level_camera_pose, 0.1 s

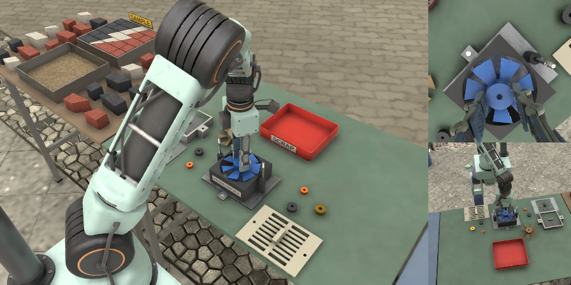R 30 725 716, 0 100 0, 32 0 -95, 37. Base. Camera 812, -4 68 73, 100 6 0
R507681429500600500532500405037 B500500500

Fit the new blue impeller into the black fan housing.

R507683429500600500532500405029
